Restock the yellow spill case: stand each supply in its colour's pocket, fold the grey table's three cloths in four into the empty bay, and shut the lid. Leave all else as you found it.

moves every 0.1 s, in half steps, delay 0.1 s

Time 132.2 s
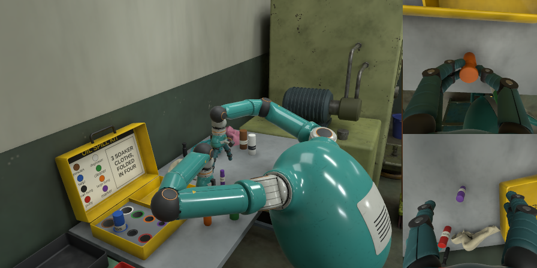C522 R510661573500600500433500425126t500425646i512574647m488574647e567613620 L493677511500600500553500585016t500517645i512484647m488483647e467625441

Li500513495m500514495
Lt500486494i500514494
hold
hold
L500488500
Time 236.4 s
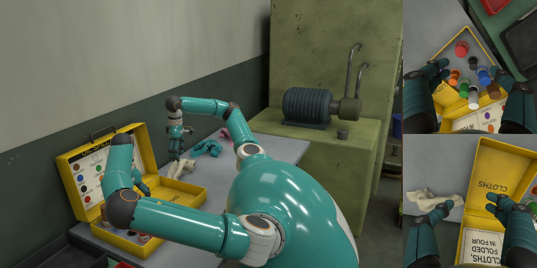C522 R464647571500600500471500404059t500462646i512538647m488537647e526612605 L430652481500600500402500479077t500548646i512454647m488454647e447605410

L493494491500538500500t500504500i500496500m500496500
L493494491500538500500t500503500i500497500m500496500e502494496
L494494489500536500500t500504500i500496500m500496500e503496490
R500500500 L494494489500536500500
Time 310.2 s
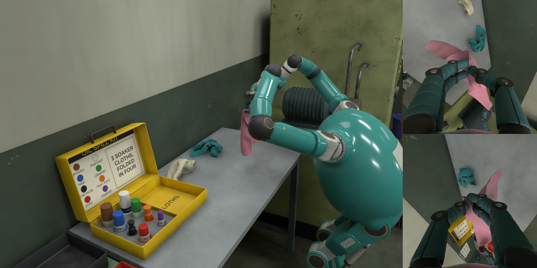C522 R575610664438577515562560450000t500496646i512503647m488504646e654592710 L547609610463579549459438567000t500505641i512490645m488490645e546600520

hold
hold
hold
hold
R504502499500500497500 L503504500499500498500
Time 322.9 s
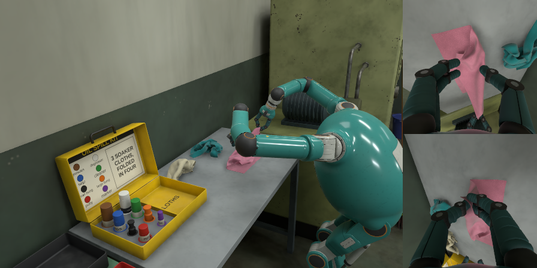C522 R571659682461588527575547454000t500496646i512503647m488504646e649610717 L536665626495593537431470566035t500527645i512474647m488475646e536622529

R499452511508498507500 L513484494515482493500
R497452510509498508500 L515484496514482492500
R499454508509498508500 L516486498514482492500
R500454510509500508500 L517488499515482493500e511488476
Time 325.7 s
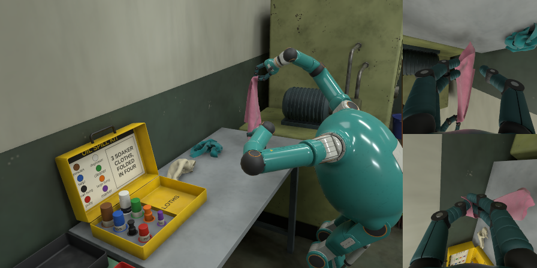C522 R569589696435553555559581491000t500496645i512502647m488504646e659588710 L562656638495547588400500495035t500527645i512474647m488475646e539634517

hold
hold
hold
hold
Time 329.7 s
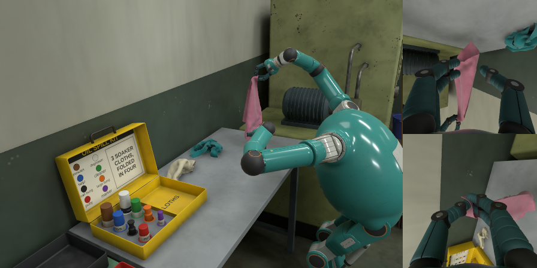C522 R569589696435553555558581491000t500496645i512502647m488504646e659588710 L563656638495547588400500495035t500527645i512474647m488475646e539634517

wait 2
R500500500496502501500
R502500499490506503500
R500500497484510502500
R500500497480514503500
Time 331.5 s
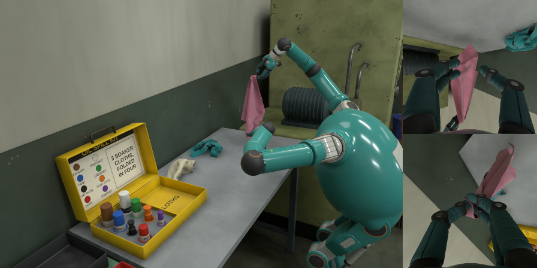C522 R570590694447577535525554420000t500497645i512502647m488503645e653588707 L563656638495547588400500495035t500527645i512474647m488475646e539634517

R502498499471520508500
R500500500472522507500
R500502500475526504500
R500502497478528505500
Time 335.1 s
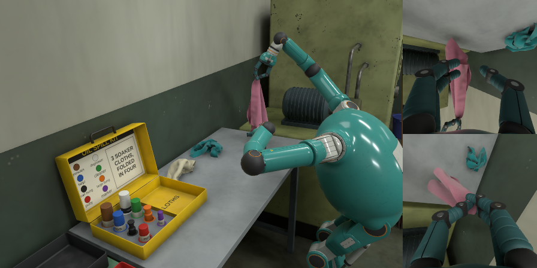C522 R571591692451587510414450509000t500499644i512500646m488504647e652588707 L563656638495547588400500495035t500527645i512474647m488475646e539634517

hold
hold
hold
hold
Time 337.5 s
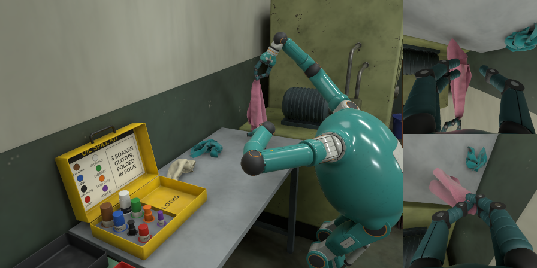C522 R571591692451587510414450509000t500499644i512500646m488504647e652588707 L563656638495547588400500495035t500527645i512474647m488475646e539634517

hold
R501504502 L500502503
R503508500e510500503 L502504506
R504514502 L502508509
R507518502 L501512512
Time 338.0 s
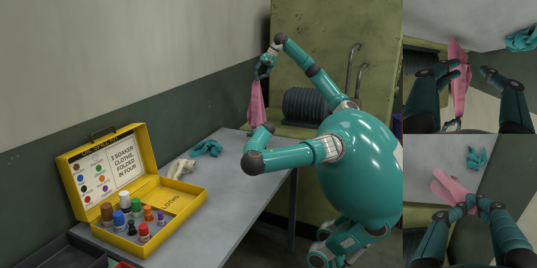C522 R571592692451587510414450509000t500499644i512500646m488504647e654589708 L563656639496547588400500495035t500527645i512474647m488475646e538635518

R510522503499500498500 L503516513
R510524503 L504518515
R508526504500500497500 L502516516
R508524504 L502516516
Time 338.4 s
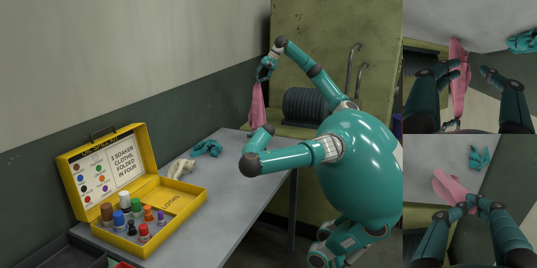C522 R573597692452587510413451509000t500499644i512500646m488504647e656591711 L563660642496547588400500495035t500527645i512474647m488475646e537640522

R510524503499500498500 L504518515
R511526504 L504518515t500499500i500501500
R511526504499502498500 L504516518
R510524503 L502516516
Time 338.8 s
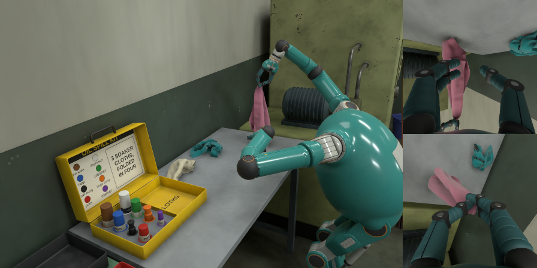C522 R575603693453588510413452509000t500499644i512500646m488504647e659594713 L564663645496547588400500495035t500526645i512474647m488475646e535645527

R507520502499500498500 L503514513
R507516502 L503512510
R504514502 L501508507
R503510500 L501506504
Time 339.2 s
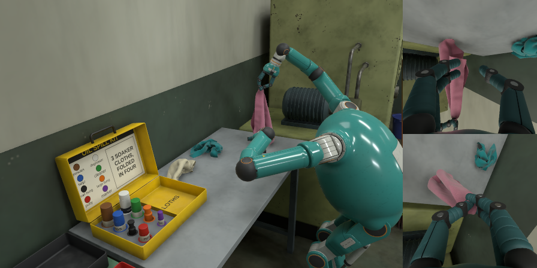C522 R577607694454588509412453510000t500499644i512500646m488504647e661596715 L565666648496547588400500495034t500526645i512475647m488475646e535648530

hold
hold
hold
hold
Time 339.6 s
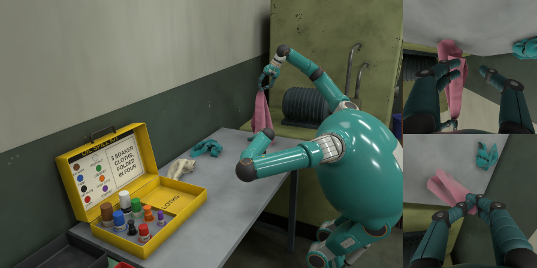C522 R577608694454588509412453510000t500499644i512500646m488504647e661596715 L565667649495547588400500495034t500526645i512475647m488475646e535648530

hold
hold
hold
hold
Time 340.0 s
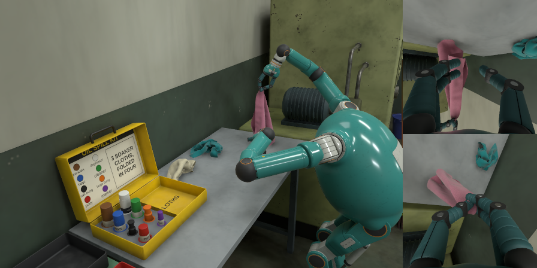C522 R577608694454588509412453510000t500499644i512500646m488504647e661596715 L565667649495547588400500495034t500526645i512475647m488475646e535648530

hold
hold
hold
hold
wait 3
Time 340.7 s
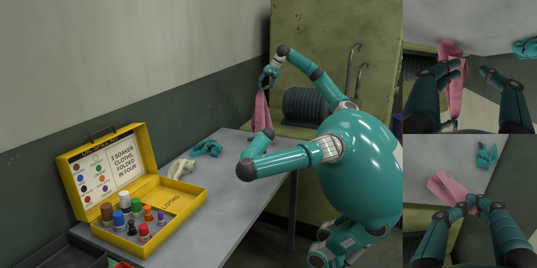C522 R577608694454588509412453510000t500499644i512500646m488504647e661596715 L565667649495547588400500495034t500526645i512475647m488475646e535648530

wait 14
L499500508
L498500517503502500500t500499500e497502512
L495502527506502501500i500501500m500501500e498508517
L496502534507504499500m500499500
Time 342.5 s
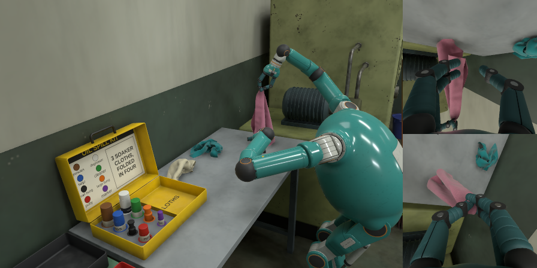C522 R577608694454588509412453510000t500499644i512500646m488504647e661596715 L564667652496545589400500496033t500525645i512475647m488475646e535649533

L494502541510504500500t500496499i500503499m500502500
L493504546510504500500t500499500i500502500
L494504548510504500500t500496499i500503499m500503500
L494502548511504501500t500500501i500501500
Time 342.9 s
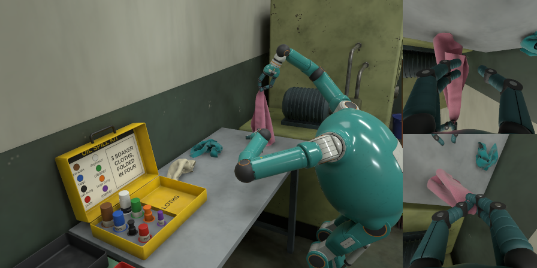C522 R577608694454588509412453510000t500499644i512500646m488504647e661596715 L563667662499538592400500499029t500523645i512478646m488477646e535655540

L493502549511504501500t500497500i500502500m500502500e500522533
L493502549512504499500t500501501i500500501e502518532
L494502548512504499500
L496504547511504501500t500501500
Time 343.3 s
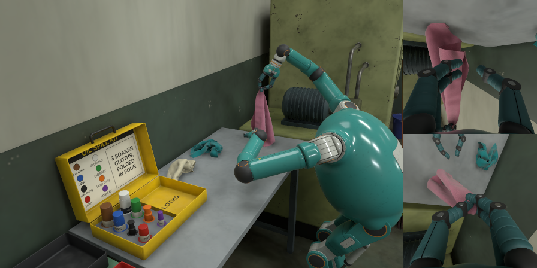C522 R577608694454588509412453510000t500499644i512500646m488504647e661596715 L562668673502530595400500502027t500522646i512478647m488478646e535660547

L497504548
L499500547
L501498543e501496540
L500500533
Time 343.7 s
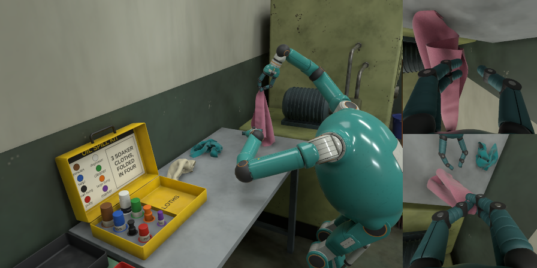C522 R577608694454588509412453510000t500499644i512500646m488504647e661596715 L561668682503528596400500504027t500522645i512478647m488479646e536662556

L500500523
L500500516
hold
L501500502
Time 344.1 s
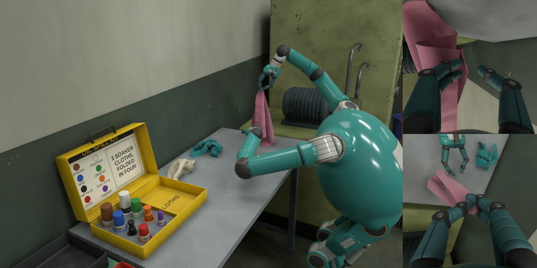C522 R577608694454588509412453510000t500499644i512500646m488504647e661596715 L561668687503527596400500503027t500522645i512478647m488479646e537662560

hold
L500500500
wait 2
L500500503
L501498507
L500498513
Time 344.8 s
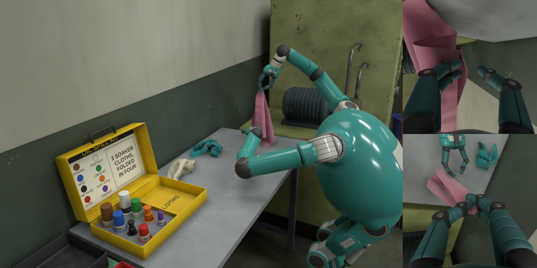C522 R577608694454588509412453510000t500499644i512500646m488504647e661596715 L561668687503527596400500503027t500522645i512478647m488479646e537662561

L499498518
L502498522
L502498522
L501498520
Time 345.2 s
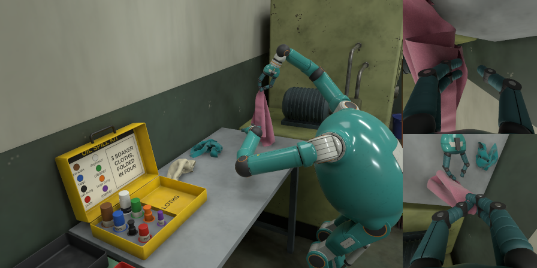C522 R577608694454588509412453510000t500499644i512500646m488504647e661596715 L561668692503527596400500503027t500522645i512478647m488479646e538662565

L501498517
L500500510
L501500507
hold
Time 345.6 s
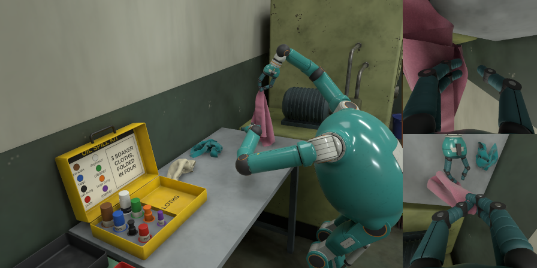C522 R577608694454588509412453510000t500499644i512500646m488504647e661596715 L562668695503527596400500503027t500522645i512478647m488479646e538662568

hold
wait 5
L500500503
L499502506
L500502510
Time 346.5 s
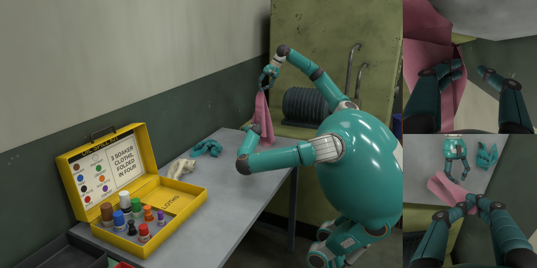C522 R577608694454588509412453510000t500499644i512500646m488504647e661596715 L562668695503527596400500503027t500522645i512478647m488479646e539662568

L501502512e500494510
L501504514
L502506516
L501504514
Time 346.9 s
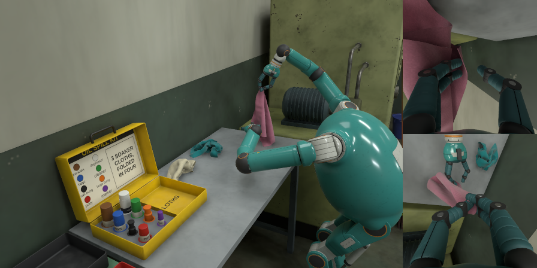C522 R577608694454588509412453510000t500499644i512500646m488504647e661596715 L562669698503527596400500503027t500522645i512478647m488479646e539662571

L501504512
L501502507
L499502506
hold
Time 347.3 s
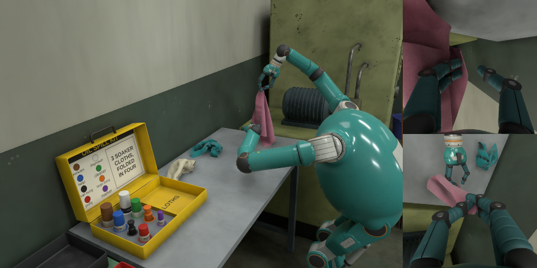C522 R577608694454588509412453510000t500499644i512500646m488504647e661596715 L562669700503527596400500503027t500522645i512478647m488479646e540662573

L501500502
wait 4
Lt500501500m500499501
L503500500t500502500i500498500m500498501
L506500501t500502500m500498500
L507500499t500503500i500497500m500498500
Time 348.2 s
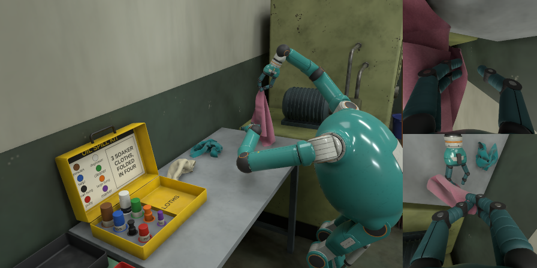C522 R577608694454588509412453510000t500499644i512500646m488504647e661596715 L563669701503527596400500503029t500524645i512477647m488477647e540663573

L507500499m500498500
L507500499m500498500
hold
L503500500
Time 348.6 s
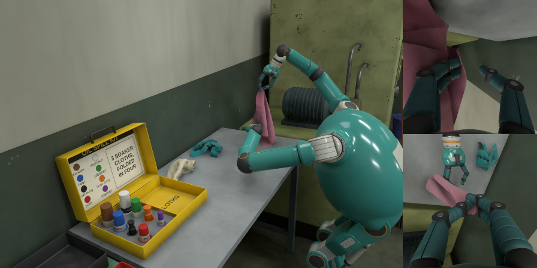C522 R577608694454588509412453510000t500499644i512500646m488504647e661596715 L564669701503527596400500503034t500526646i512475647m488475647e541663574

L502500499
hold
hold
hold
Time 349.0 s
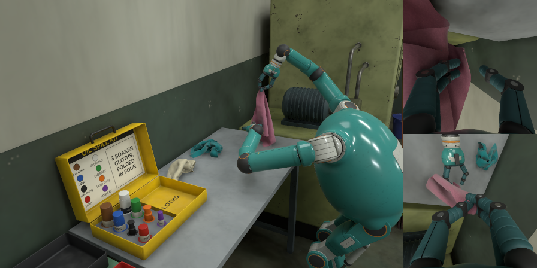C522 R577608694454588509412453510000t500499644i512500646m488504647e661596715 L564669700503527596400500503034t500526646i512475647m488475647e541663574

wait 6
L501500502500504500500
L501502502500508500500
L500502503500512500500
L498500504500514500500
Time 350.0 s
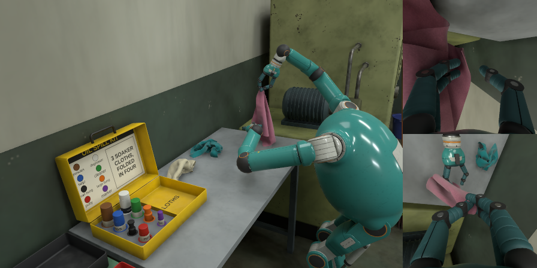C522 R577608694454588509412453510000t500499644i512500646m488504647e661596715 L565669701509527596400500509034t500526646i512475647m488475647e539660573

L498498504500518500500e484436500
L498500504500520500500
L498500504500518500500
L504500505499516498500
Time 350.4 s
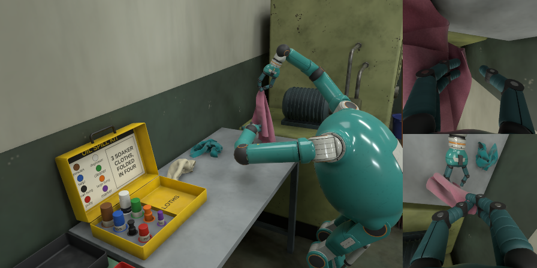C522 R577608694454588509412453510000t500499644i512500646m488504647e661596715 L565670702522527594403500523034t500526646i512475647m488475647e537645574

L500498503500514500500
L492498503500512500500e525370541
L492498503500514500500
L497500502498520501500
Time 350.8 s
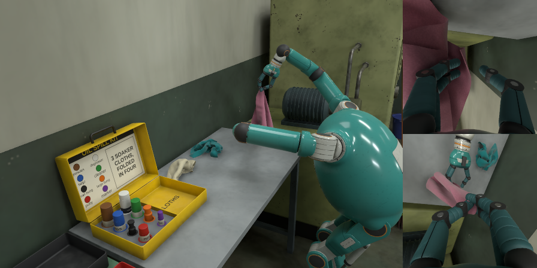C522 R577608694454588509412453510000t500499644i512500646m488504647e661596715 L564669703532526591406500533034t500526646i512475647m488475647e541620582

L498500504498522501500
L498502504498520501500
L500502503498516501500
L500500503500512500500
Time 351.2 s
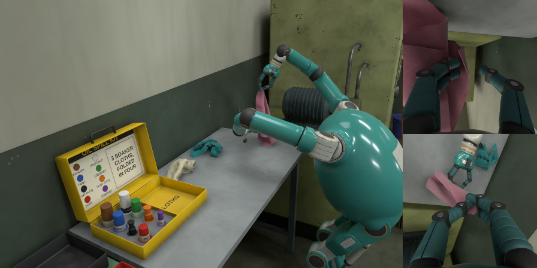C522 R577608694454588509412453510000t500499644i512500646m488504647e661596715 L564669703543527586411499545034t500526646i512475647m488475647e547614590

L501500502500508500500
L500502500500504500500
L501500502
hold
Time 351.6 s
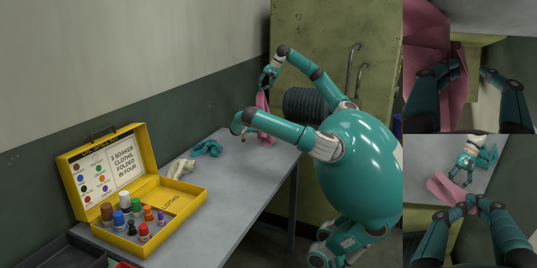C522 R577608694454588509412453510000t500499644i512500646m488504647e661596715 L564669703548527583413500550034t500526646i512475647m488475647e548614591

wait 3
Lt500499500i500501500m500501500
hold
L501500502t500496500i500504500m500504500
L502502503t500492498i500506498m500506498
L504502505t500497500i500504500m500503500
Lt500496499i500504499m500503499
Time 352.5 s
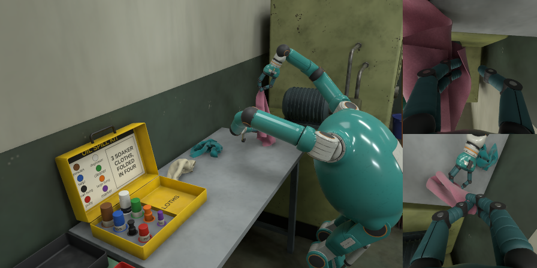C522 R577608694454588509412453510000t500499644i512500646m488504647e661596715 L565669704548527583413500550025t500521645i512479646m488479646e548614592

L504500502t500487495i500511497m500511497
Lt500499500i500501500m500501500
Lt500495499i500505499m500504499
L501502502t500505503i500497502m500498502
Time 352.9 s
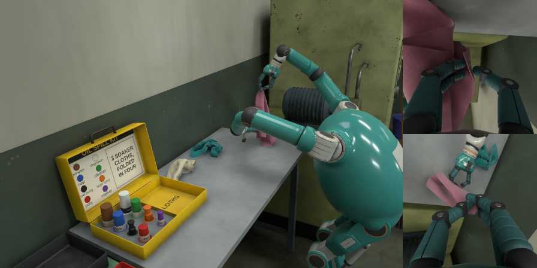C522 R577608694454588509412453510000t500499644i512500646m488504647e661596715 L565669704548527583413500550013t500515643i512485645m488484645e548615592

Lt500499500i500502500m500501500
L500500500t500492497i500506498m500506498
Lt500502501i500498501m500499501
hold
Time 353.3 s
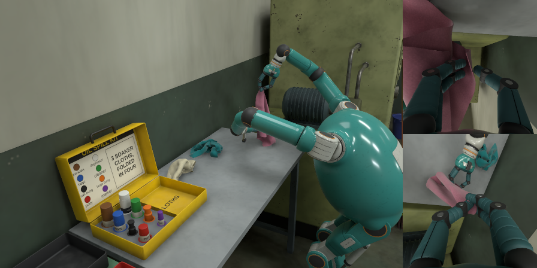C522 R577608694454588509412453510000t500499644i512500646m488504647e661596715 L565670704548527583413500550007t500511643i512488645m488487644e548615592

hold
hold
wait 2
Lt500498500i500503500m500502500
Lt500496500i500505500m500505500
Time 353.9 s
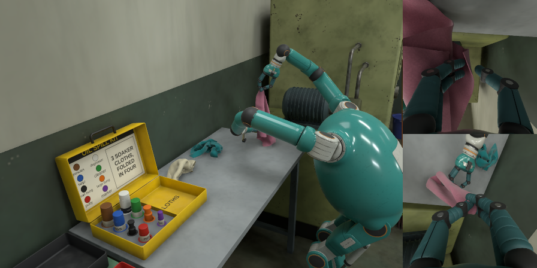C522 R577608694454588509412453510000t500499644i512500646m488504647e661596715 L565670704548527583413500550017t500517645i512483647m488483647e548615592

Lt500496500i500506500
Lt500496500i500506500m500505500
Lt500496500i500506500m500505500
Lt500496500i500506500m500505500
